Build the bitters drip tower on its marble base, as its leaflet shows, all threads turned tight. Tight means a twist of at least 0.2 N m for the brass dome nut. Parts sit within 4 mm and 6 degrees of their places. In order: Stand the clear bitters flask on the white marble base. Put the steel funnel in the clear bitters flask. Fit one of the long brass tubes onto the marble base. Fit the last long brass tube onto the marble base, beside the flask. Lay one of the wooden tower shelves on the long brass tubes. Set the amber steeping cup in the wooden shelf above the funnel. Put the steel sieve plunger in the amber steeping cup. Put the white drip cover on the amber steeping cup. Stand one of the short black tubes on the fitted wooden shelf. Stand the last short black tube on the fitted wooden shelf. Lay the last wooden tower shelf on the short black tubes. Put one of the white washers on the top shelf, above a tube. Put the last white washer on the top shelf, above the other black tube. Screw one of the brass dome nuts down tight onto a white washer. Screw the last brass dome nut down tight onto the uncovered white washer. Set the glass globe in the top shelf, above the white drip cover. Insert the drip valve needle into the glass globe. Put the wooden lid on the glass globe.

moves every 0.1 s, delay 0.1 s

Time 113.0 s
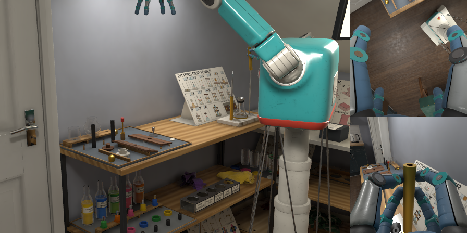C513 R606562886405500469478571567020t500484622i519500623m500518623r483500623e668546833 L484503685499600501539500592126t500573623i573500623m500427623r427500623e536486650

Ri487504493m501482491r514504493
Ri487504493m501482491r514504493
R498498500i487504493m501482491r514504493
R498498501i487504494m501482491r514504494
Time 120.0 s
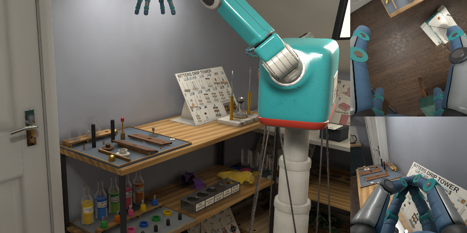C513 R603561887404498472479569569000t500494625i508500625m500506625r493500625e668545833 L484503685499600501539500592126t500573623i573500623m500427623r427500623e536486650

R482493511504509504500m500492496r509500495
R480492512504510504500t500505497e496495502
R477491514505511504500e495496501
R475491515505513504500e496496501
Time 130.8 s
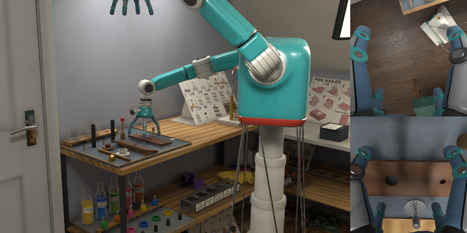C513 R467644774494600492494507600121t500433623i568500623m500567623r432500624e537570796 L464503673499600501524500597126t500573623i573500623m500427623r427500623e520487647

R503502502
R502502502
R502502502
R502502501
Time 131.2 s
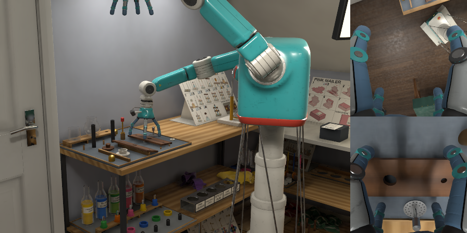C513 R468646775494600492494507600121t500433623i568500623m500567623r432500624e538570797 L464503673499600501524500597126t500573623i573500623m500427623r427500623e520487647

R501502500
R501503499
R501503499500500501500
R501502499
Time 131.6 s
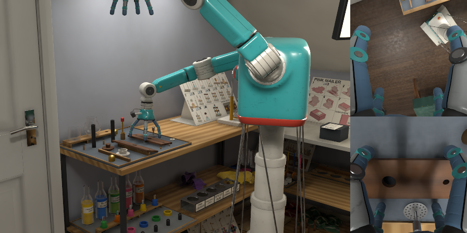C513 R468648775494600492494507600121t500433623i568500623m500567623r432500624e538571797 L463503673499600501524500597126t500573623i573500623m500427623r427500623e520487647

R500501500
R500501499
R501501499
R501501500
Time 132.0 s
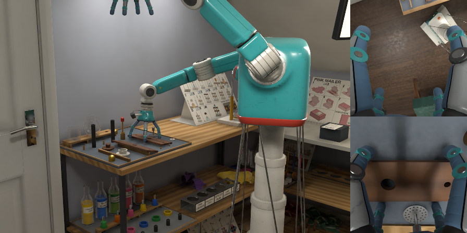C513 R468649775493599492494507600121t500433623i568500623m500567623r432500623e538572796 L464503673499600501524500597126t500573623i573500623m500427623r427500623e520487647

R501498500
R501498500r501500500
hold
hold
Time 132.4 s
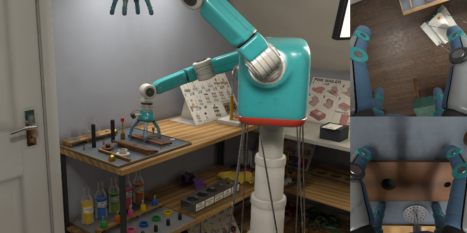C513 R468649775493599492494507600121t500433623i568500623m500567623r433500623e538572796 L463503673499600501524500597126t500573623i573500623m500427623r427500623e520487647

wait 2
R501499500t500505500i495500500m500495500r504500500
R501500500
Ri495500500r505500500
R501501500t500502500i495500500m500495500r505500500
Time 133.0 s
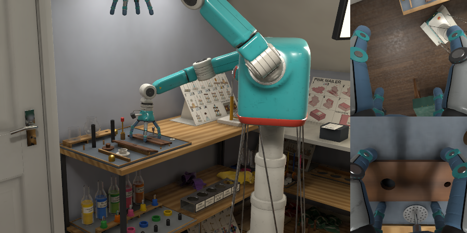C513 R468649775493599493494507600113t500437623i563500623m500564623r434500623e538572796 L464503673499600501524500597126t500573623i573500623m500427623r427500623e520487647

Rt500502500i495500500m500495500r506500500
R500501499500500500500t500502500i495500500m500494500r507500501
Rt500502500i495500500m500494501r507500501
R501500499t500502500i495500500m500493501r508500501
Rt500502500i495500500m500493501
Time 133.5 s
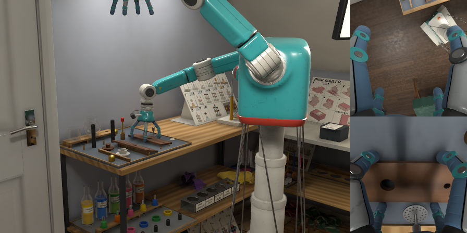C513 R468649775494600493494506600108t500440623i558500623m500562622r436500622e538572795 L464503673499600501524500597126t500573623i573500623m500427623r427500623e520487647

Rt500503500i500500501m500498501r507500501
Rr507500501
Rt500498500r507500501
Rt500501500i495500500m500493501
Rt500508501i485500500m500484502r515500502
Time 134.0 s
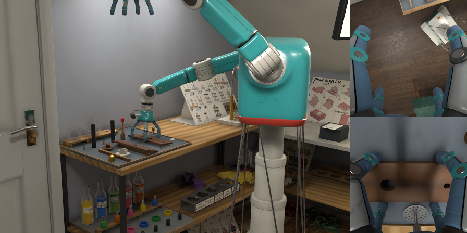C513 R468649775494600493494506600106t500442623i557500624m500562623r440500623e538572795 L464503673499600501524500597126t500573623i573500623m500427623r427500623e520487647

Rt500516501i476500499m500474501r524500501
Rt500516500i476500498m500472500r527500500
hold
hold
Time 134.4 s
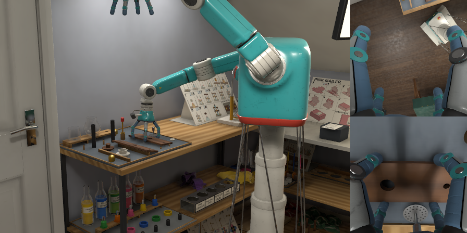C513 R468649775494600493494506600101t500445624i554500624m500560623r442500623e538572795 L464503673499600501524500597126t500573623i573500623m500427623r427500623e520487647

hold
R500495498500501501500
R500487499500502501500
R501476502500505500500
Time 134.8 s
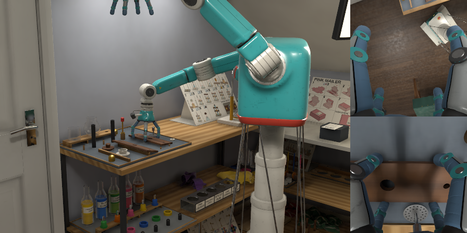C513 R468649775494600494495506600101t500445624i554500623m500559623r443500623e538572796 L464503673499600501524500597126t500573623i573500623m500427623r427500623e520487647

R504468504499507500500
R507467507500508500500
R509470511500508500500
R512475516500508499500
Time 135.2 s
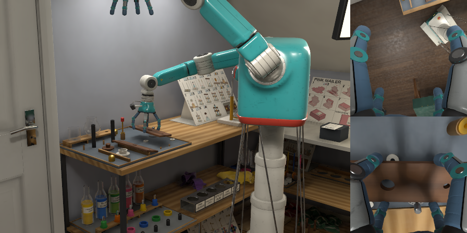C513 R469637777493600494504506600101t500445624i554500623m500559623r443500623e539565803 L464503673499600501524500597126t500573623i573500623m500427623r427500623e520487647

R515479520500508499500
R518483524500509499500
R521487528500509499500
R525489534501511499500
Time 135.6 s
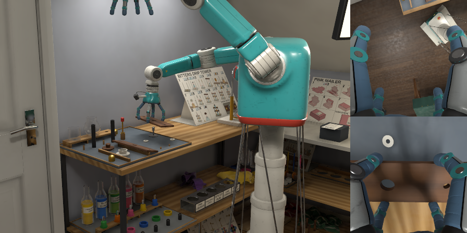C513 R475629785493600495517506598101t500445624i554500623m500559623r443500623e544560815 L463503673499600501524500597126t500573623i573500623m500427623r427500623e520487647

R528489539501512499500
R528489538500512499500
R525490533500510499500
R518492524500508499500
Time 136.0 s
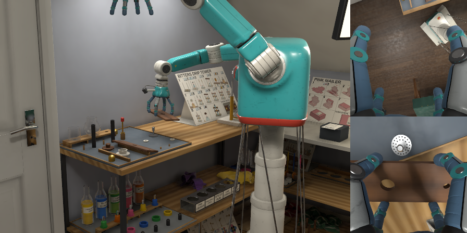C513 R487624801493600497534505594101t500445624i554500623m500559623r443500623e556556828 L464503673499600501524500597126t500573623i573500623m500427623r427500623e520487647

R511494515500505500500
R505497506
hold
R501499500
